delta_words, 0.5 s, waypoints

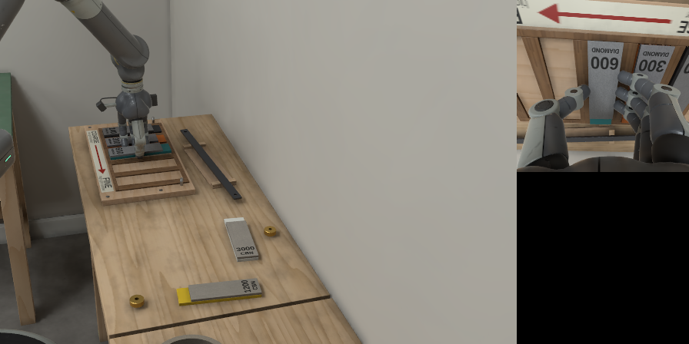R -313 865 1742, 3 100 1, -31 0 95, 44, tips 0 -34 175, 30 33 178, 0 33 178, -30 33 178. Base. Camera 911, 2 47 88, 100 -4 0

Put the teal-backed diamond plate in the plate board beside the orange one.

R up 2 tipaway 0 close 14t500526491i500486496m500484495r500483496
